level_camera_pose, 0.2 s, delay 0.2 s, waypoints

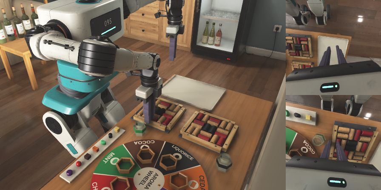R 21 629 785, 0 100 0, 52 0 85, 23. L 141 500 1107, 0 100 0, 32 0 95, 23. Base. Camera 668, -1 55 84, 100 1 0
R505657446500600500552500585023 L535625527500600500532500595023 B500500500

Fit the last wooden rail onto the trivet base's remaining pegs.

R505650446500600500552500585034 L535625527500600500533500594023
